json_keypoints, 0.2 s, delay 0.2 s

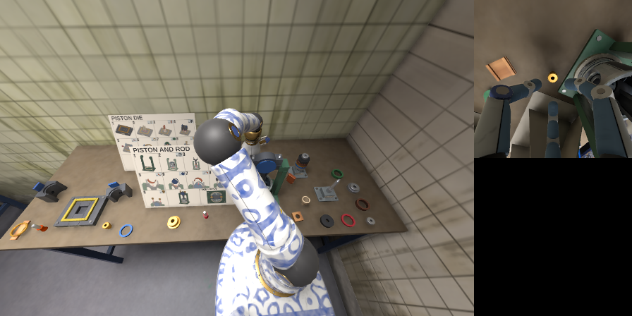R 502 38 114, -1 -1 -100, -99 11 1, 43, tips 0 -29 146, 26 15 147, -25 15 146. Base. Camera 16 145 752, 63 -5 -77, -8 -100 0
{"arm": {"points": [503.0, 39.0, 233.5, 533.4, 34.3, 113.3, 470.9, 41.0, 113.7], "thumb": [0.0, -29.4, 146.1], "index": [25.9, 15.0, 146.5], "middle": [-25.2, 14.7, 146.3]}, "base": [0.0, 0.0, 0.000]}

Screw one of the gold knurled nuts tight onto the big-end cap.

{"arm": {"points": [497.1, 48.0, 204.7, 528.1, 46.2, 84.6, 464.7, 46.9, 85.0], "thumb": [0.0, -30.1, 146.1], "index": [25.8, 14.9, 146.5], "middle": [-25.3, 14.7, 146.2]}}
